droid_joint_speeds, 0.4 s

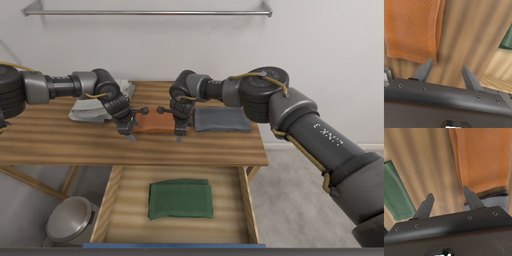R joints 81 -10 -109 54 -61 -2 66, 594 56 890, 14 12 -98, 99 -1 14, 71. L joints 86 29 -115 82 -57 -5 53, 596 257 890, 13 -4 -99, -99 1 -13, 70. Torso joints 831. Base. Head 0 52. Camera 130 0 1519, 61 0 -79, 0 -100 0

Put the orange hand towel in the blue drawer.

[0.00, 0.01, 0.00, 0.02, 0.00, -0.01, 0.01, 0.36, 0.00, 0.01, 0.00, 0.02, 0.00, -0.01, 0.01, 0.36, 0.000, 0.103, 0.000, -0.004, 0.00, 0.00]
